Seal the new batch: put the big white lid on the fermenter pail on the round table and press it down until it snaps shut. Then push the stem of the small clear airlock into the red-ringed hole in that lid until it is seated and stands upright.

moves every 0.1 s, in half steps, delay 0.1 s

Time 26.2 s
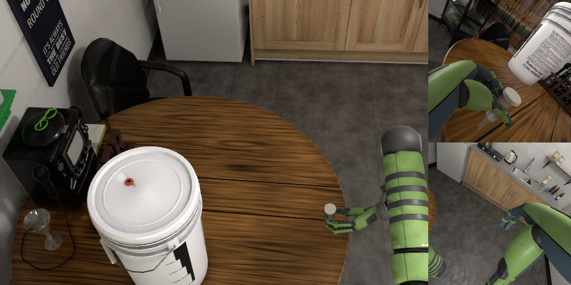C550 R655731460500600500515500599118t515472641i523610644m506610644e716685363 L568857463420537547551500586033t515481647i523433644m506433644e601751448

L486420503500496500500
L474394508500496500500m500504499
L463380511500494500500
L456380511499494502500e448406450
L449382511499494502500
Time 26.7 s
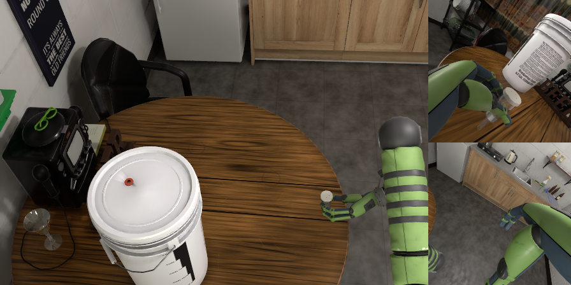C550 R655731460500600500515500599118t515472641i523610644m506610644e716685363 L563838465419537544548500588032t515481647i523433644m506434644e596736442

L442384512
L437386512499496502500
L436388510499496502500
L433390511501494503500
L429390509502494501500
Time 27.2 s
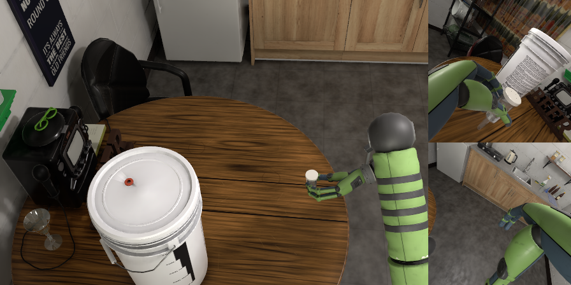C550 R655731460500600500515500599118t515472641i523610644m506610644e716685363 L547809468417538541545502590032t515481647i523433644m506434644e581713425

L428394508
L424396506499496502500
L424398506499496502500
L420398506499494502500
L416400504
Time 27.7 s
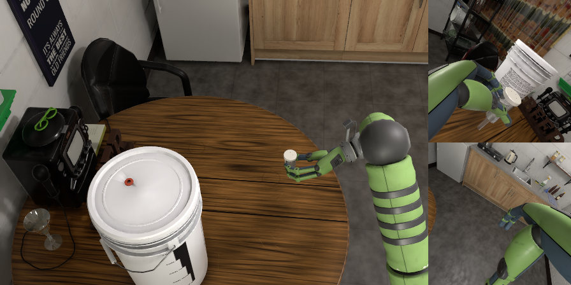C550 R654731460500600500515500599118t515472641i523610644m506610644e716685363 L532788470415538538541502591032t515481647i523433644m506434644e574703412

L416402501501494503500
L415404498
L413406497499494502500
L409408497500494500500
L408412494500494500500
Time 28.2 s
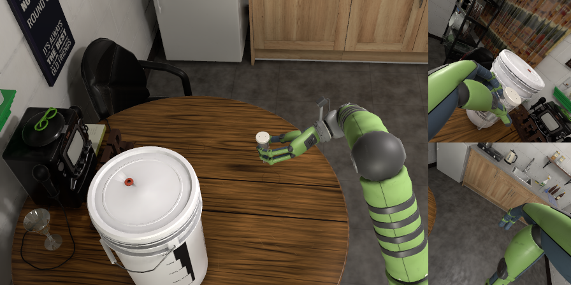C550 R654731460500600500515500599118t515472641i523610644m506610644e716685363 L511766470414538534537503593032t515481647i523433644m506434644e567697399

L405414492501494503500
L404416489501494503500
L402420486501494503500
L399424482499494502500
L398426479499494502500
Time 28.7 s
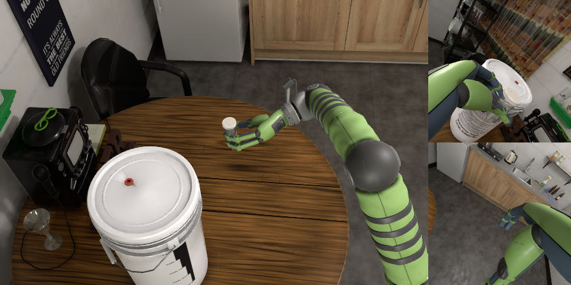C550 R654731460500600500515500599118t515472641i523610644m506610644e716685363 L486746468412537529532503595032t515481647i523433644m506434644e561695391

L395432477499494502500
L394436474500494500500
L390442469499492502500
L390448465499492502500
L388456461499492502500
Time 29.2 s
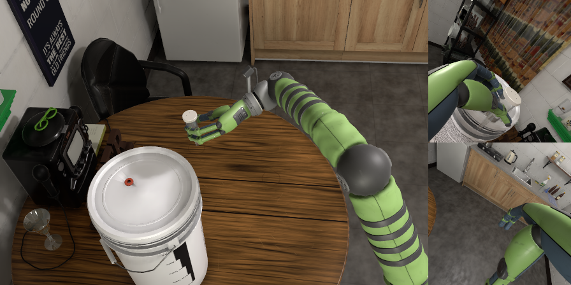C550 R654731460500600500515500599118t515472641i523610644m506610644e716685363 L463733463410538523527504596032t515481647i523433644m506434644e558696390

L388464454499490502500
L388472450499490502500
L388486445499488502500
L390498442499488502500
L395516438499486502500
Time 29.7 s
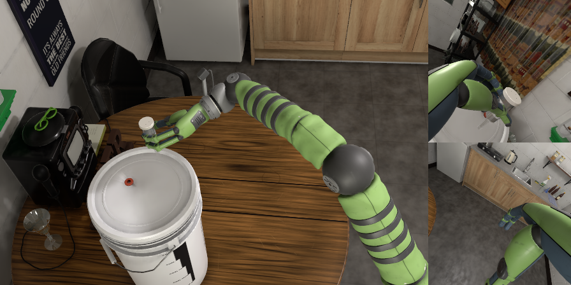C550 R654731460500600500515500599118t515472641i523610644m506610644e716685363 L436727452409538515519505598032t515481647i523433644m506434644e552701394

L406530439499486502500
L432540450499486502500
L459540467497488501500
L484528484500492500500
L495510492500496500500
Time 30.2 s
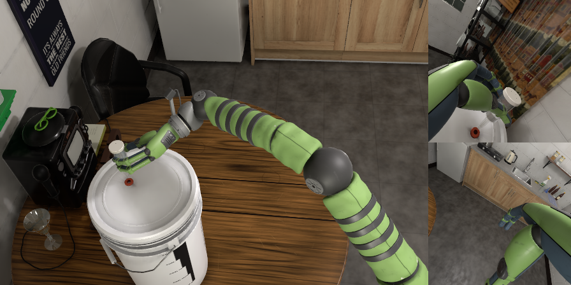C550 R654731460500600500515500599118t515472641i523610644m506610644e716685363 L419735441407537505508507599032t515481647i523433644m506434644e543710400

hold
L504496498
hold
hold
hold
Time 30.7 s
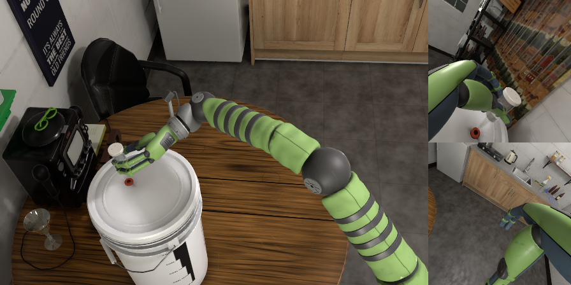C550 R654731460500600500515500599118t515472641i523610644m506610644e716685363 L418736441407537504507507599032t515481647i523433644m506434644e542711401

L505496496
hold
L505496496
hold
hold
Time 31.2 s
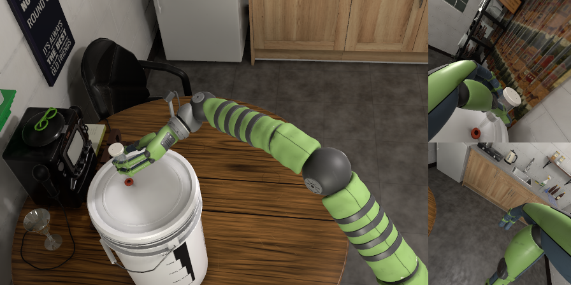C550 R654731460500600500515500599118t515472641i523610644m506610644e716685363 L419736441407537504507507599032t515481647i523433644m506434644e543711401

L501508498500500504500
L500518500499500509500
L500524500
L501522498
L502518497
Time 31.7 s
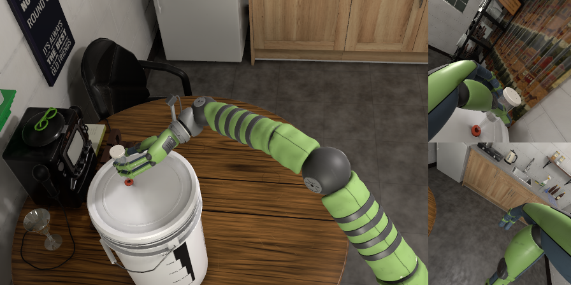C550 R654731460500600500515500599118t515472641i523610644m506610644e716685363 L418739441406534504507508599032t515481647i523433644m506434644e543711402

L502516497
L502518497i500506499
L502518497
L502512497
L502504497
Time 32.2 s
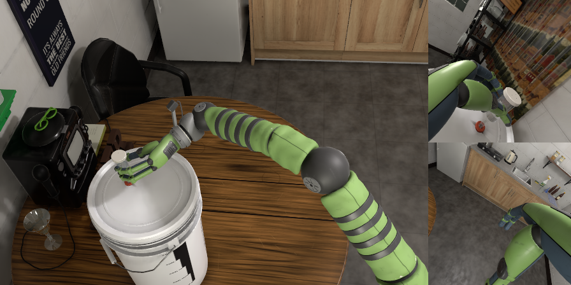C550 R654731460500600500515500599118t515472641i523610644m506610644e716685363 L418744441406534504507508599032t515481647i523433644m506433644e542712402

hold
hold
hold
L502502497t501479499i498514495m500507497
L502510497t503460496i497524491m499513495
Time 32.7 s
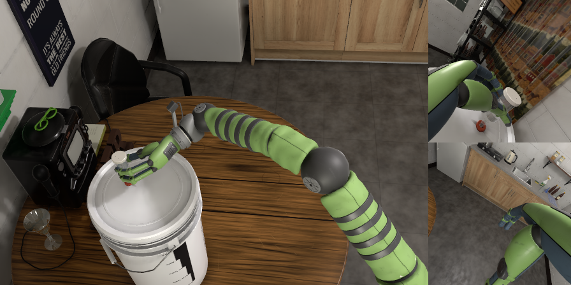C550 R654731460500600500515500599118t515472641i523610644m506610644e716685363 L418745441406534504507508599032t515480647i523433644m506433644e542712403

L502520497t504449492i496531487m499517493
L504524498
L504524498t505450490i496534485m500521492
L501530498
L500536500501500498500i497536484m500522491
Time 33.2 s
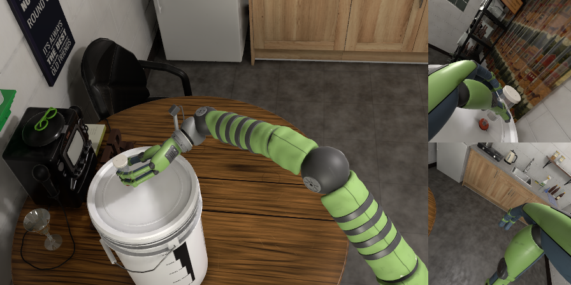C550 R655731460500600500515500599118t515472641i523610644m506610644e716685363 L419747441406532504507508599027t516474648i522431645m506432645e542713403

L501540503t502451490i498536485m499521491
L499540502
L498540503
L499544502t499452488
L498544503
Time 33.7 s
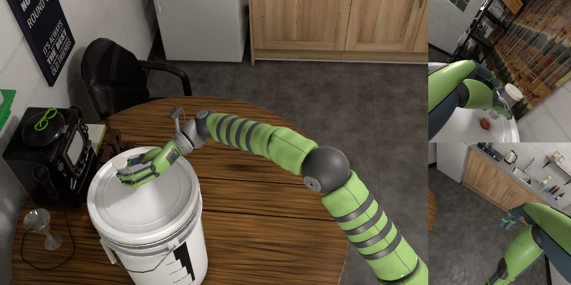C550 R655732460500600500515500599118t515472641i523610644m506610644e716685363 L419749440405531504507508599025t521471649i524431645m507432645e542713404

L498542503
hold
L498542503
hold
hold
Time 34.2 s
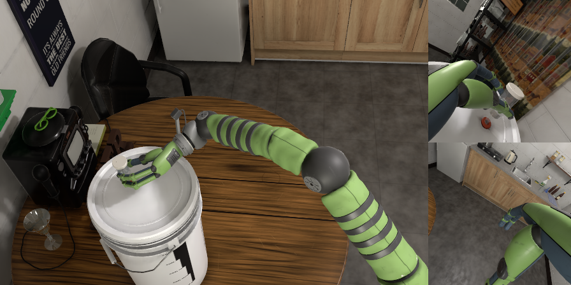C550 R655732460500600500515500599118t515472641i523610644m506610644e716685363 L419750440405531504507508599025t523471649i524431645m506432645e542714404

L496534502t497476497i497519494m500511496
L496526502t499500500i500501500m500501500
L496520502t499501500i500499500m500499500
L496508502t498501500i500499500m499499500
L499492497t499501501i500498500m500498500
L503488495i500497500m500498500
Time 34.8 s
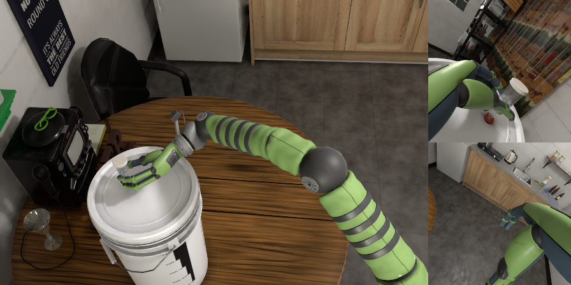C550 R654732460500600500515500599118t515472641i523610644m506610644e716685363 L418753441406533504507508599030t524475649i524429645m507430645e541714404

L506486494t497513499i499494499m500493499
L516482496t494523496i499490498m500489498
L535478495t492528494i499489499m500487499
L559474495t495515496i500494499m500493499
L582466495t498504499i500499500m500499500
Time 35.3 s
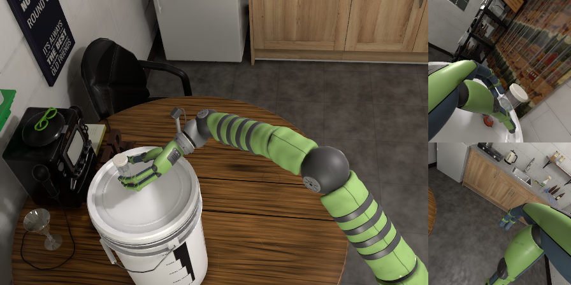C550 R654731460500600500515500599118t515472641i523610644m506610644e716685363 L421750441406533504507507599063t517497646i523418644m507419644e543712403

L597456493
L602442493
L595432494
L575438496
L554452495
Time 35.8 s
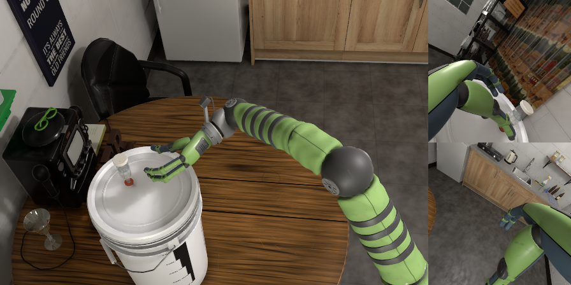C550 R654731460500600500515500599118t515472641i523610644m506610644e716685363 L443738440406533504507507599069t515501645i523417644m507418644e553698390

L530474497
hold
L504496498
hold
hold
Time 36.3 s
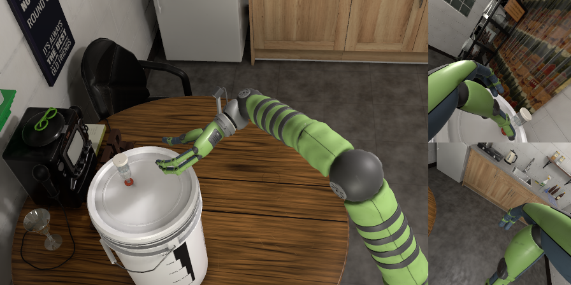C550 R654731460500600500515500599118t515472641i523610644m506610644e716685363 L448733440406534504507507599069t515501645i523417644m507418644e554697388

hold
hold
hold
hold
hold
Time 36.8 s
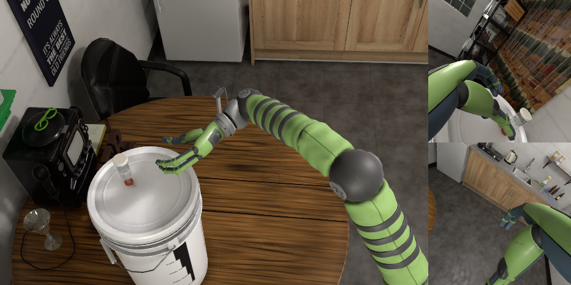C550 R654731460500600500515500599118t515472641i523610644m506610644e716685363 L448733440406533504507507599069t515501645i523417644m507418644e554697387

hold
hold
hold
hold
hold
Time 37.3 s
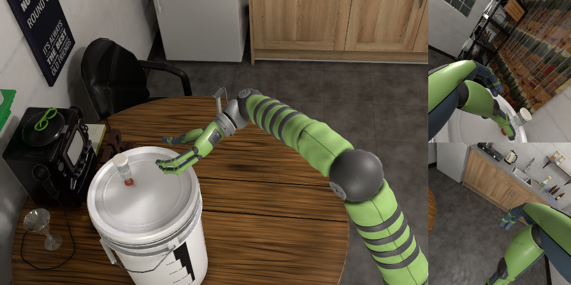C550 R654731460500600500515500599118t515472641i523610644m506610644e716685363 L448733440406533504507507599069t515501645i523417644m507418644e554697387

done
